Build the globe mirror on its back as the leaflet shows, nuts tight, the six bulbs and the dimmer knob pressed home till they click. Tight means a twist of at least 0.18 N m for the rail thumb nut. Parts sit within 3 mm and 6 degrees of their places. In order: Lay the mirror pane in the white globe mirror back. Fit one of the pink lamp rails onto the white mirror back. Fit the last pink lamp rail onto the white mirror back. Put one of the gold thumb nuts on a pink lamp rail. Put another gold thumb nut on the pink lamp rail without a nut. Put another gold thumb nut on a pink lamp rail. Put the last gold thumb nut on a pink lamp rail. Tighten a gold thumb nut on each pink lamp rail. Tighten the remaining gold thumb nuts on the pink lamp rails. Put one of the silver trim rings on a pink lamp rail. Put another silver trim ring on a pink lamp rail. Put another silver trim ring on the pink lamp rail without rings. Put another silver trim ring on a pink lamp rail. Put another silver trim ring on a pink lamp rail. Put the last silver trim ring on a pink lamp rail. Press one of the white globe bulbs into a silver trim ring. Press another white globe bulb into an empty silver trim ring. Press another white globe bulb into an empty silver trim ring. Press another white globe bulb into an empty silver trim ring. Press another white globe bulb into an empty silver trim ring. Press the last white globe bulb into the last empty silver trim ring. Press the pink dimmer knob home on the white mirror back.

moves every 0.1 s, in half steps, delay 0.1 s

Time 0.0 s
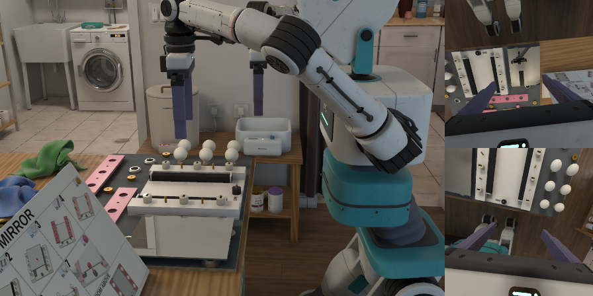C520 R522600603500600500504500600128e558546668 L475588525500600500496500400128e529534474

hold
B496500500
B487500500
B474500500
B461500500
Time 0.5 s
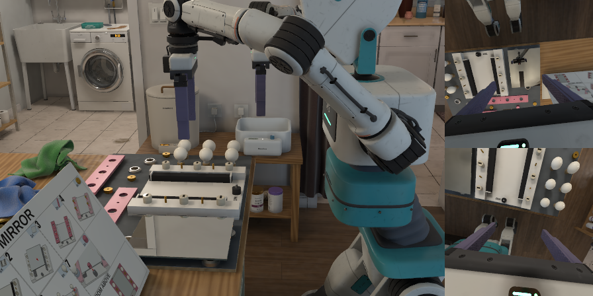C520 R525600603500600500504500600128e560546668 L479589525500600500496500400128e531534474

B450500500
B443500500
B439500500
B439500500
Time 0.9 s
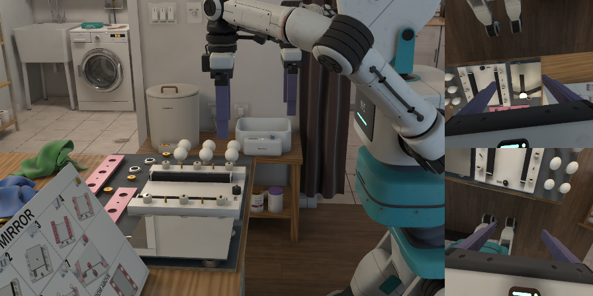C520 R548600602500600500504500600128e581546667 L502588524500600500496500400128e551534473

B441500500
B446500500
B453500500
B463500500
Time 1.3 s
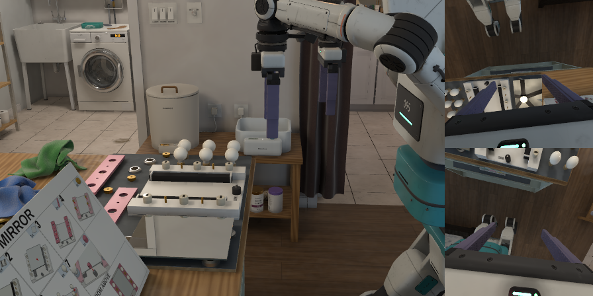C520 R574600601500600500504500600128e607546666 L527588523500600500496500400128e578534472

B475500500
B489500500
hold
hold
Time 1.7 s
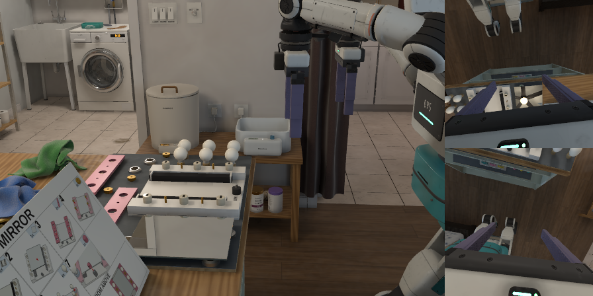C520 R583600601499600500504500600128e619546665 L537588523499600500496500400128e590534471

hold
hold
hold
hold
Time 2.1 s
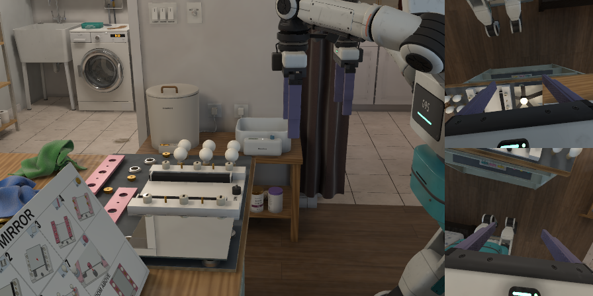C520 R583600601500600500504500600128e619546665 L536588523500600500496500400128e589534471

R489504498498506496460 L499514495500496500460
R474508497498514492460 L497530489503488499460
R448514493499534490460 L490546485518464506460
R427516490500554493500 L486556485532440512500
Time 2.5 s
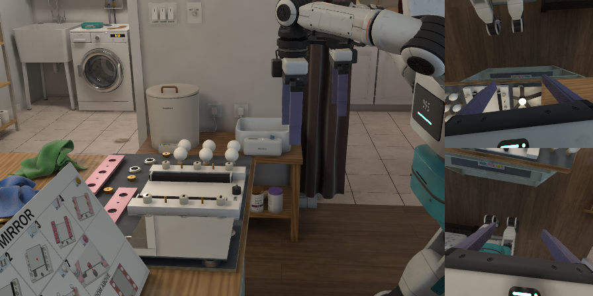C520 R579601600504600499512501599128e617546664 L535593522499600502504502400128e589535469

R416518489503576499500e468480463 L486552488546426513500e542516390
R411520490508592507460e472472456 L487542495557420510500e552524389
R410520492509598512468e473474455 L489534498562420501460e548548389
R412520493508600514500e473478455 L489530498565422491460e540570394
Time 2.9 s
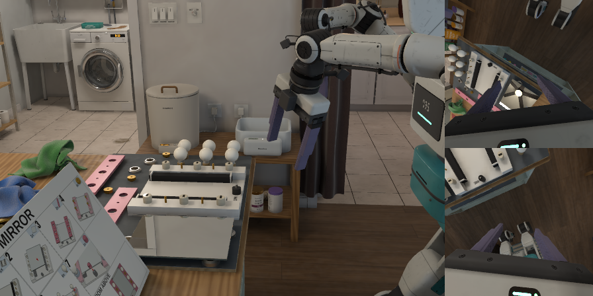C520 R560605598504600499567498574086e609542656 L533604519481592533555538425089e597539447

R412520493505600515500e474480453 L488528497569424484460e537582404
R412520493500600516500e472482452 L489526498571426481460e541594413
R410518492497600517500e468498459 L490522497576432477472e546586427
R410518492494600518500e464510463 L489518496578440476500e552574442
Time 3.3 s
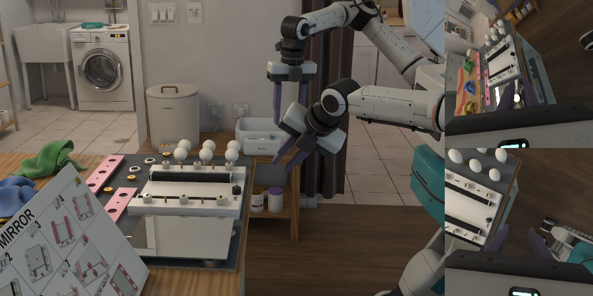C520 R541610596495600503600505508056e602538645 L530610519463570561585552492014e606556426

R411520490492600518500e462518469 L487516495580444470500e545568454
R411520490488598521500e464520470 L490514494581446464500e535562467
R411518490485598522500e465522473 L489516491580446461500e526542478
R410518492483596522500e467524474 L488518489578448457500e515522490
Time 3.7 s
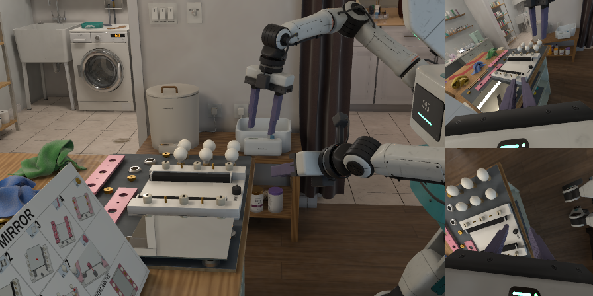C520 R521614594484599504576515437056e593542637 L528614518446538575584515553014e616571416

R407518490479594525500 L487520486576448456500e504526493
R407520490477590524500e467530469 L488526481574446455500e498542496
R414516490477574519500e464538470 L484534475573444454500
R426516492483556513500 L484538475576446456500
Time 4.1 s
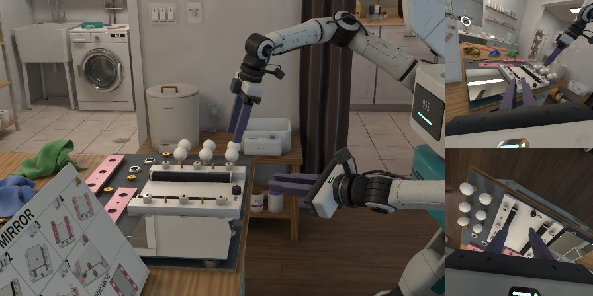C520 R502618592472596504515509402056e586548630 L525619514426518565551452572014e617579414

R446512494488536509500 L486542476579446460500
R466506494493518505500 L487544474580446465500
R480502498496508502500 L489550475580446472500e424550544
R489502498497504501500 L487558474581446480500e422566552
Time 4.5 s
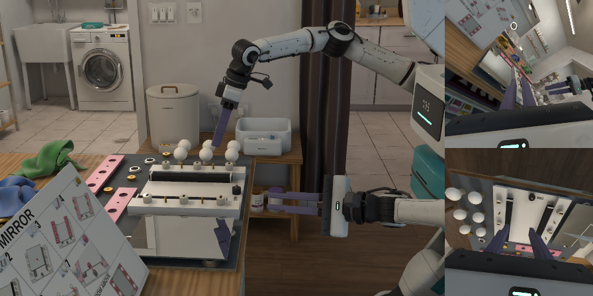C520 R491621591468595504491501400056e580554623 L523629509409511539505408539014e608587417

L486570476569454492500e429578559
L488582481551464499500
L482582492524478502500
L475572499498492503500
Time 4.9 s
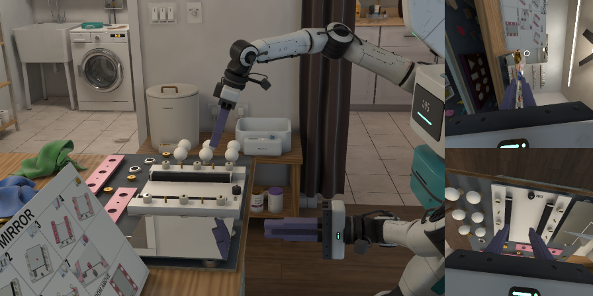C520 R490621591468595503490500400056e579555622 L520645505401504513495400493014e593603429

L471544502488498505500
L474518501490498506500e484506521
L481504501
L488500500496500502500
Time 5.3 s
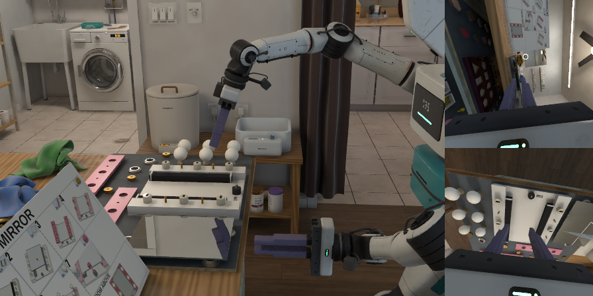C520 R490621591468595503490500400056e579555622 L514653505401501510499400499014e589610436

hold
hold
L500500500
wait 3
L487500502
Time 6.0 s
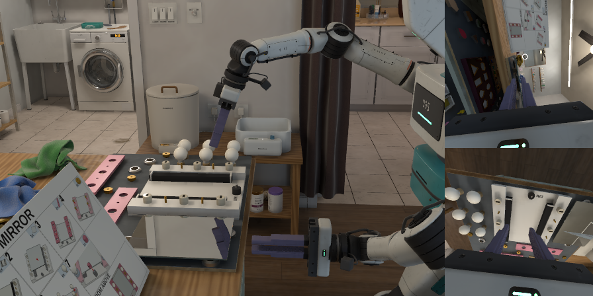C520 R490621591468595503490500400056e579555622 L513653505401500510500400500014e588610437

L473500503
L464500502
L460500502
L458500506
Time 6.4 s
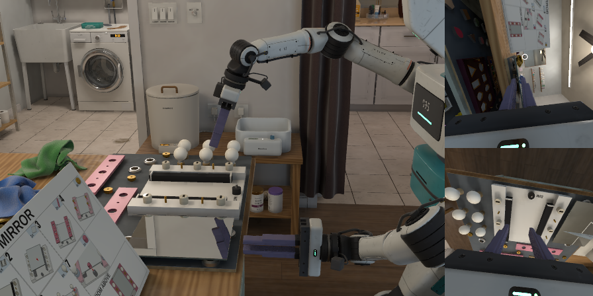C520 R490621591468595503490500400056e579555622 L507654505401500510500400500014e587610438

L458500506e484494516
L460500505e484492516
L463500504
L474500501
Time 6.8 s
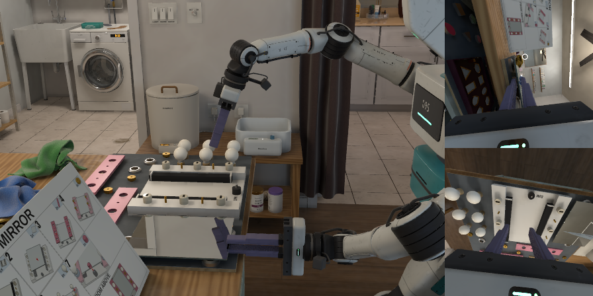C520 R490621591468595503490500400056e579555622 L498653507401500510500400500014e584609441

L486502501
L493500500
L497500501
hold
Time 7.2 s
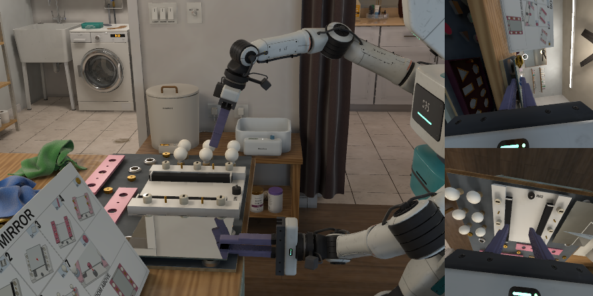C520 R490621591468595503490500400056e579555622 L494653507401500510500400500014e583609443

L502500501500500500486
hold
hold
hold
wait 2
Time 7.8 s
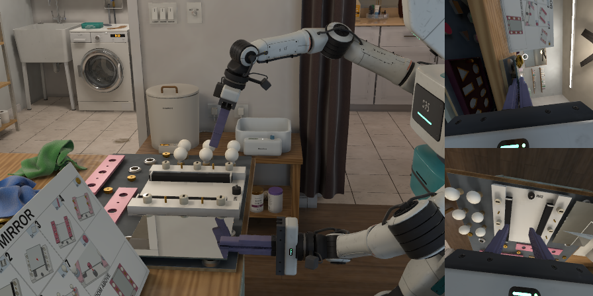C520 R490621591468595503490500400056e579555622 L495654507401500510500400500004e583609443

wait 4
L498496499
hold
hold
hold
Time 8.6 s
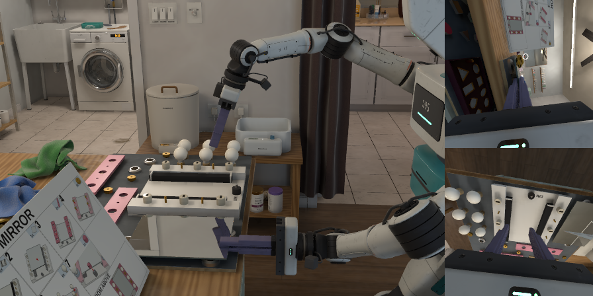C520 R490621591468595503490500400056e579555622 L494653507401501510499400500004e583609443

L500484500
L500468500
L499446502
L498432503e500470488
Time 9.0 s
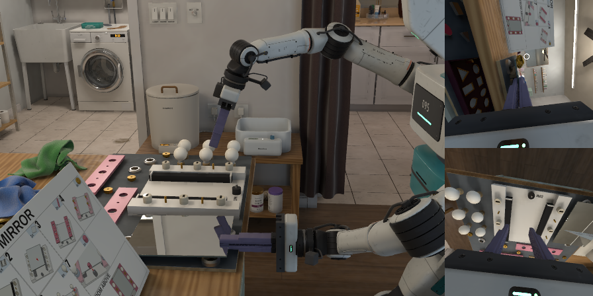C520 R490621591468595503490500400056e579555622 L495651507401503510497400501004e583607441

L499436518e492474502
L499446538e483484518
L499466566e471502543
L498484587e463516564
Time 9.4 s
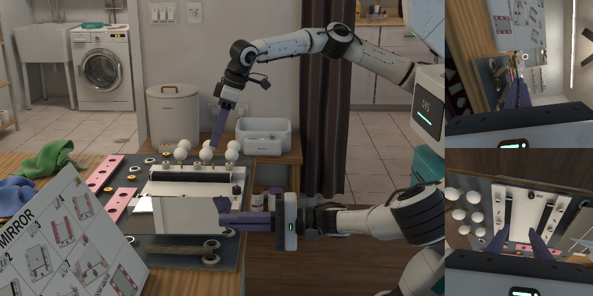C520 R490621591468595503490500400056e579555622 L494639511400502510498400501004e581601441

L500496597e464524574
L498494596501502503500e468520576
L499494594e472514576
L499496594500502504500e477516579
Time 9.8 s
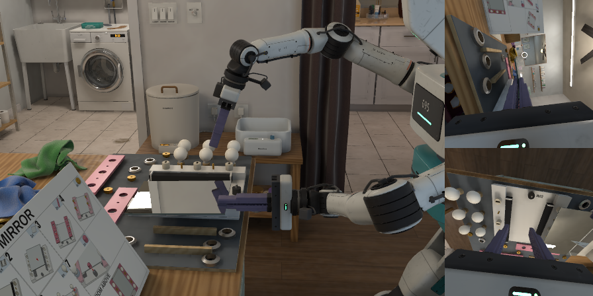C520 R490621591468595503490500400056e579555622 L494637531400502509498400501004e573604457

L501496595498502503500e482516584
L501496595e487514583
L499494594501502503500e492514586
L499496594e498514587
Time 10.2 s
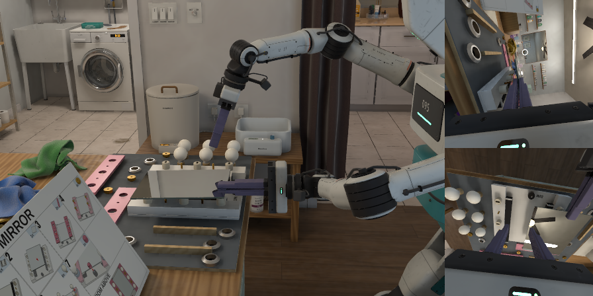C520 R490621591468595503490500400056e579555622 L493637552401503509497400503004e569607476

L499500590e504514585
L500504581500502504500
L501518554
L501532526
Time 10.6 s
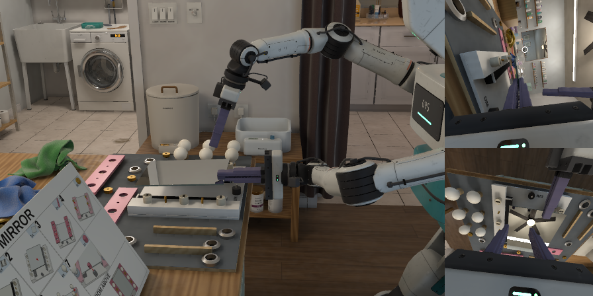C520 R490621591468595503490500400056e579555622 L493637571401504509497400503004e569610494

L500530507
L500520500
L500512500
L501506498
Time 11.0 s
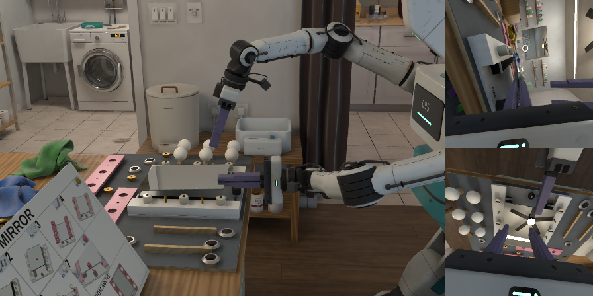C520 R490621591468595503490500400056e579555622 L493644575401504510497400503004e571614499

hold
L500496500501500505500
L500496500503500506500
hold
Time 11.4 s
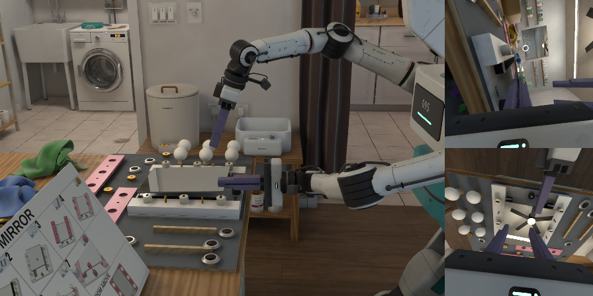C520 R490621591468595503490500400056e579555622 L493645575401503510497400504004e572615499

hold
hold
L501498498
L504502498
L504504498
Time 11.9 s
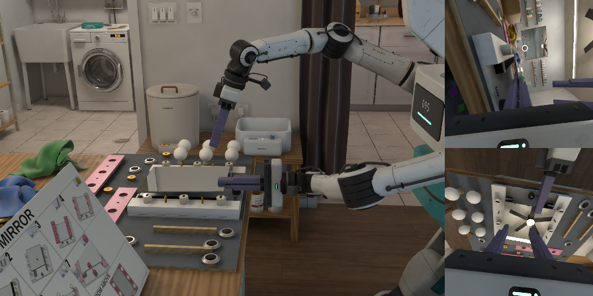C520 R490621591468595503490500400056e579555622 L493645575401502510498400503004e572615499

L503502499500500504500
L500502500
L500504500501500503500
L500504500
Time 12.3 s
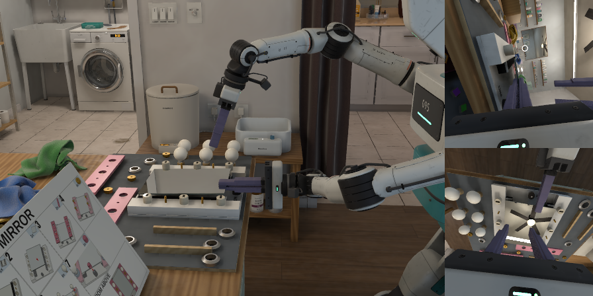C520 R490621591468595503490500400056e579555622 L493647574401502510498400503004e572616499

L500502500
hold
L501498503
L501496503502502504500
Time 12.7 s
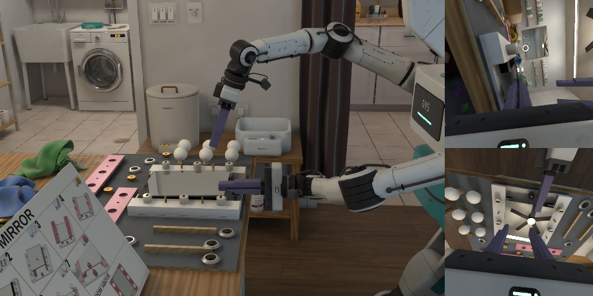C520 R490621591468595503490500400056e579555622 L493648575401503510497400504004e573617500

L501496503
L501498503
L501500503505502503500
hold
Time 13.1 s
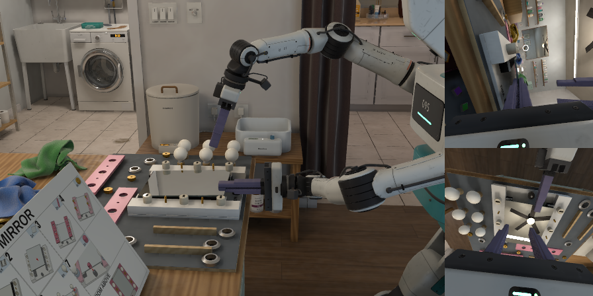C520 R490621591468595503490500400056e579555622 L493648575401503510497400503004e573617500

L499500502505502503500
L497500501
L496498502
L497498501
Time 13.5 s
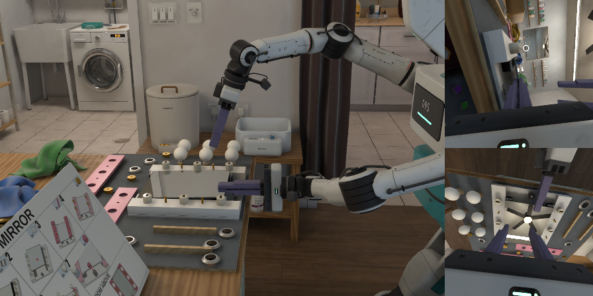C520 R490621591468595503490500400056e579555622 L493649575401503510497400500004e573618500

L499500502501502505500
L499504502
L500506500500502507500
L500506500
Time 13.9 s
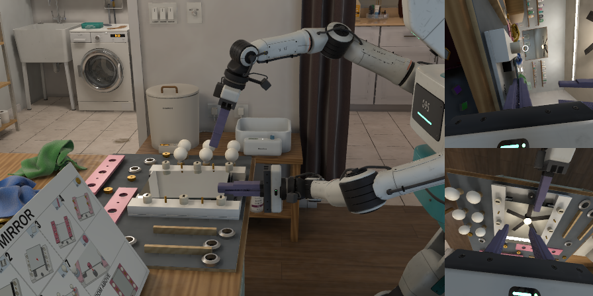C520 R490621591468595503490500400056e579555622 L492650575401502510498400500004e574618501

L500506500501502505500e500498504
Le499496506
hold
hold
